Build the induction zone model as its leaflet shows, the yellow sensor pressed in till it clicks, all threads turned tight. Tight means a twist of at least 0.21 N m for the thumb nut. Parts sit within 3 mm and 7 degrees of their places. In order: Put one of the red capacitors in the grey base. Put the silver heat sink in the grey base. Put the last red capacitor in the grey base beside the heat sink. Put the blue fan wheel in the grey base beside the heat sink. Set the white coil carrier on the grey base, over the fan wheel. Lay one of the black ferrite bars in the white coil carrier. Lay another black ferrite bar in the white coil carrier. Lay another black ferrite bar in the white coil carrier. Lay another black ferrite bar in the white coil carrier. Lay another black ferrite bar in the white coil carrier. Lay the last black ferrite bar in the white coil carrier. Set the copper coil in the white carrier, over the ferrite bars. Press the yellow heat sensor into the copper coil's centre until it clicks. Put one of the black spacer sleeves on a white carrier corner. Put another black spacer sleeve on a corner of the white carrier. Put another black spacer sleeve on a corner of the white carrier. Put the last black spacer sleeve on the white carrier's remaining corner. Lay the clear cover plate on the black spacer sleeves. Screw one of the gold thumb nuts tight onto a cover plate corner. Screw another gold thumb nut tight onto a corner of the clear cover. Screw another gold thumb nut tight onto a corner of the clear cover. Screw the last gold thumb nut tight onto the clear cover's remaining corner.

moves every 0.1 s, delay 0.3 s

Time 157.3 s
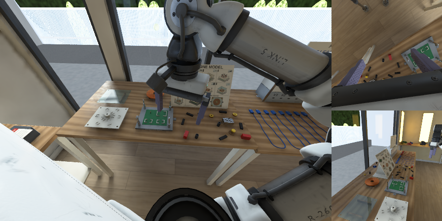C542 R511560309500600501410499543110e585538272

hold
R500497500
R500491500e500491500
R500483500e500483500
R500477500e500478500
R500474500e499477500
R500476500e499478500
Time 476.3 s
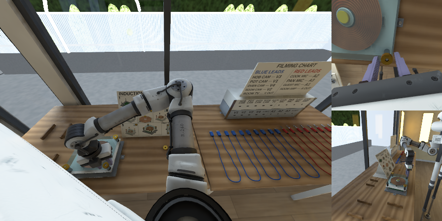C542 R431636302500600500584500555037e513559333

R500500500500441501500
R500500500499441501500
R500500500499441500500
R500501500500442500500
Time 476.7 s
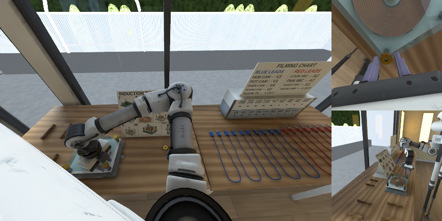C542 R431636302500600500511500599037e514563334

R500501500500441500500
R500500500499441500500
R500499500499441500500
R500500500499441501500
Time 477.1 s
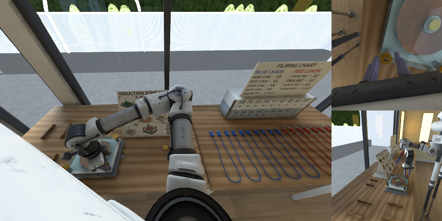C542 R431636302500600500431500573037e514566335

R500500500499441501500
R500500500500441500500
R500500500500441500500
R500500500500441500500
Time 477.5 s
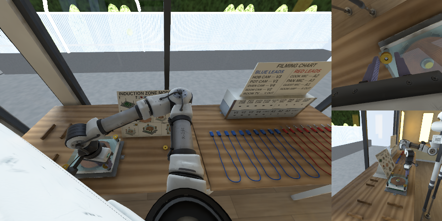C542 R431636302500600500400500494037e514569335

R500500500499442500500
R500500500499441500500
R500500500500446500486
R500500500500468500500
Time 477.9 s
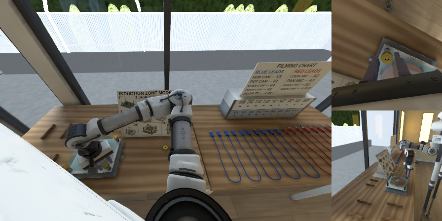C542 R431636302500600500440500420037e514571335

R500500500500489500500
hold
hold
hold
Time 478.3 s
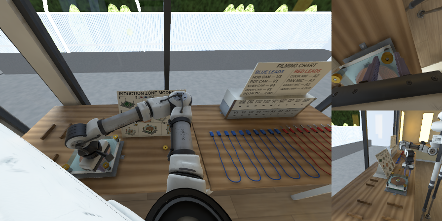C542 R431636302500600500487500401037e514572335

R500500501500506500500
R500500501500527500493e501500500
R500500501501548500504
R500500501501558500500
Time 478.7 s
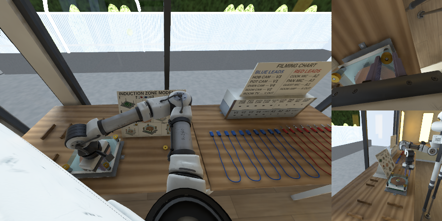C542 R431636302500600500484500401027e514572336

R500500501501559499500
R500500501501559499500e499497500
R500500501501559499500
R500500501501559500500
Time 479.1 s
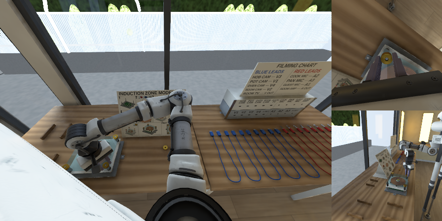C542 R431636302500600500420500441027e514570335

R500500501501559500500
R500500501501559499500
R500500501501559499500
R500500501501559499500
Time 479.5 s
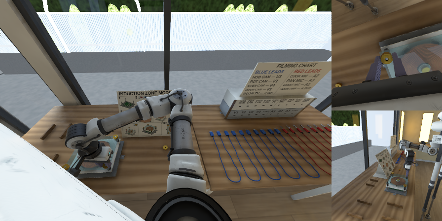C542 R431636302500600500403500523027e514568335

R499500501501559499500e499496500
R499500501501559500500
R499500501501559500500
R499500502501559500500
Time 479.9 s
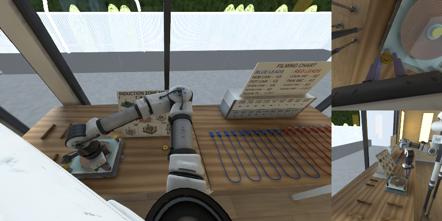C542 R431636302500600500455500590027e514566335

R499500502501559500500
R499500502501559500500
R499500502502559499500
R500500502502559499500
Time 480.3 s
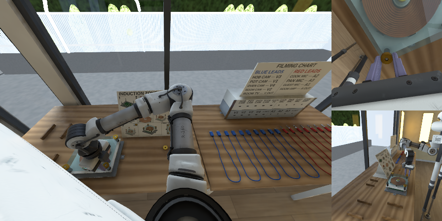C542 R431636302500600499540501592027e514563334

R500500502502559499500
R500500502501559499500
R500500502501560499500e498491498
R500500502501560499500
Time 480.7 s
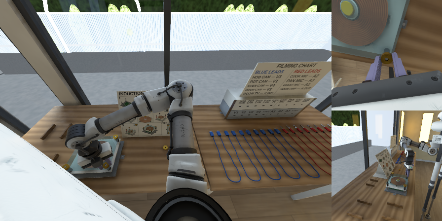C542 R431636302500600499598500518027e513558333

R500500502501554499500
R500500502501532499500
R500500502501511499500
hold
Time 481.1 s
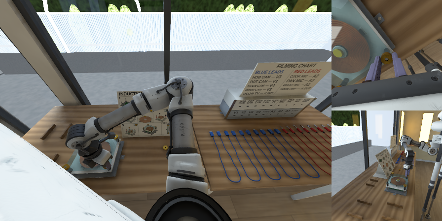C542 R431636302500600499585500447027e513554332

hold
R500500500500500500500
hold
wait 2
R500500500500500500510
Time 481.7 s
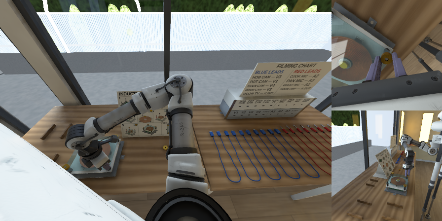C542 R431636302500600500579500438027e512553332

hold
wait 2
R500500500500497500500
R500500501500478500500
R500500502500456500500
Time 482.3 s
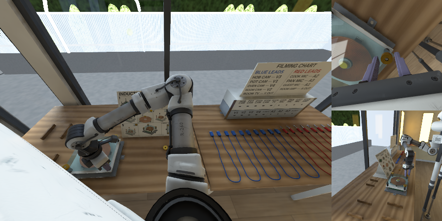C542 R431636302500600500579500438037e512553332

R500500502500445500500
R500500501500442500500
R500500500500442500500
R500500499499442500500
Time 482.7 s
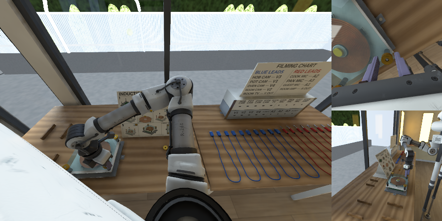C542 R431636302500600500599500487037e513556333

R500500500499442500500
R500500500499442501500
R500500500499442501500
R500500500500442500500
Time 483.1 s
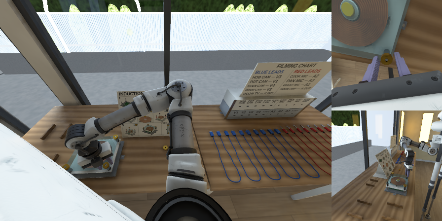C542 R431636302501600500574500567037e513560334

R500500500500442500500
R500500500499442500500
R500500500499443500500
R500500500499443500500
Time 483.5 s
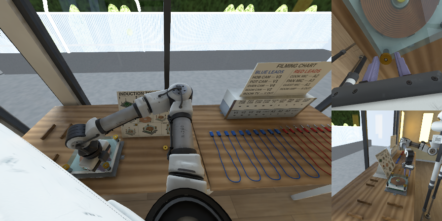C542 R431636302500600500498500600037e513563334

R500500500500442501500
R500500500500442501500
R500500500499442500500
R500500500499442500500
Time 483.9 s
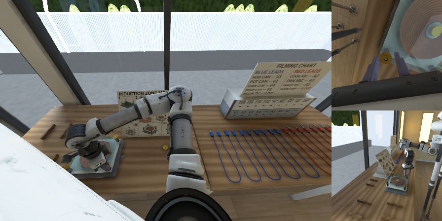C542 R431636302500600500423500564037e514566335

R500500500499442500500
R500500500500442500500
R500500500500442500500
R500500499500445500485
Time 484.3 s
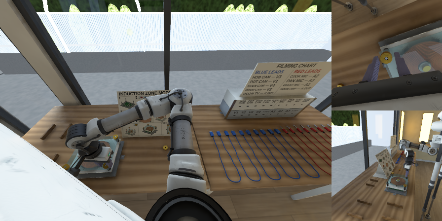C542 R431636302500600500401500484037e514569335

R500500500500464500500
R499500500500486500500
hold
hold
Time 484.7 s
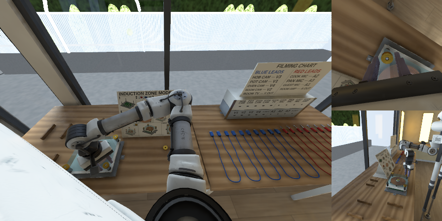C542 R431636302500600500437500422037e514570335

hold
R500500501500503500493
R500500501500522500504
R500500501500545500500e502498500
R500500501501557500500
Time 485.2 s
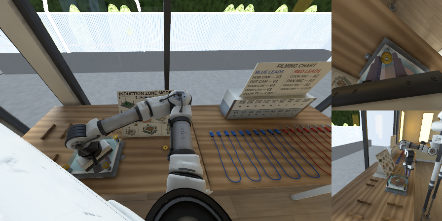C542 R431636302500600500438500422027e514571335

R500500501501560500500
R500500501501560499500
R500500501501561499500e499497500
R500500501501561500500
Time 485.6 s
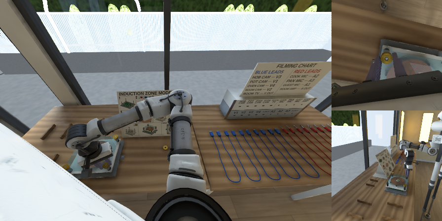C542 R431636302500600500404500473027e514569335

R499500501501560500500
R499500501501560500500
R499500501501561500500
R499500501501561500500
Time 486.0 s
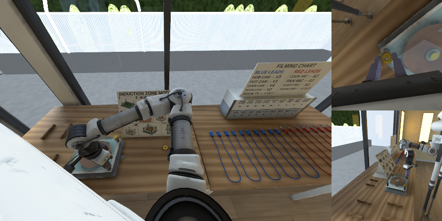C542 R431636302500600500418500558027e514567335

R499500501501560500500
R499500502501560500500
R499500502501559500500
R499500502502547500500
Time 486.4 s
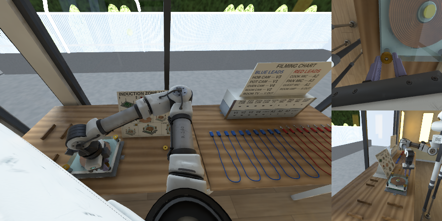C542 R431636302500600499492501600027e514564334

R499500502502533500500
R499500503501525500500
R499500503501523500500e500500500
R499500503501523500500
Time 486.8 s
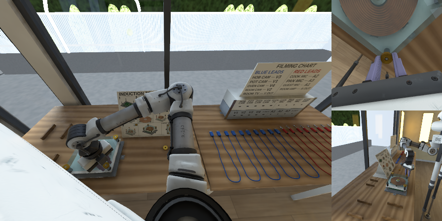C542 R431637302500600499562500579027e513561334

R499500503501523500500
R499500503501523500500
R499500503501523500500
R499500503501523499500
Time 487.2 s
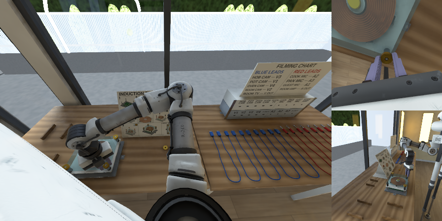C542 R431636302500600499584500554027e513560334

R500500503501522499500
R500500503501522500500
R500500502501523500500
R500500501501523500500
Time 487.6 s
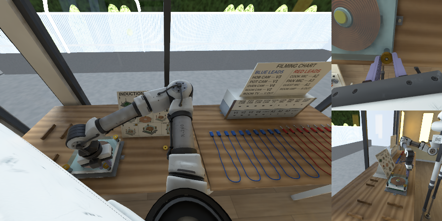C542 R431636302500600499597500524027e513559333

R500500500501522500500
R500500500501522500500
R500500500500522499500
R499500500500517500500
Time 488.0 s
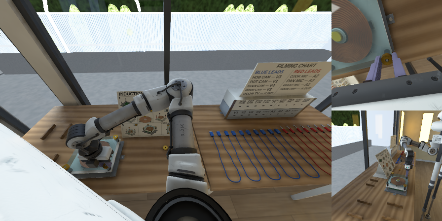C542 R431636302500600500600500492026e513556333

R499500500500512500500
R500500500500498500500
hold
hold
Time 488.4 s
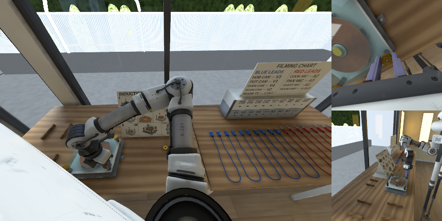C542 R431636302500600500594500466026e512555332

hold
hold
R500500500500507500500
R500500500500514500500
R500500500500512500500
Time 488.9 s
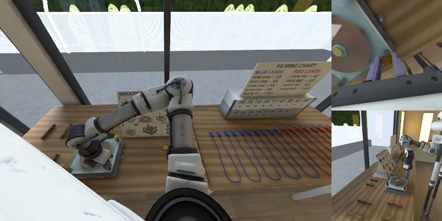C542 R431636302500600500595500469025e513555332

R500500500500506500500
hold
hold
R500500500500501500511
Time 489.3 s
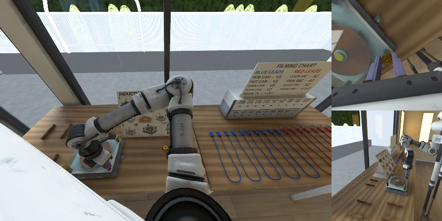C542 R431636302500600500590500457026e513554332

hold
hold
hold
hold
hold
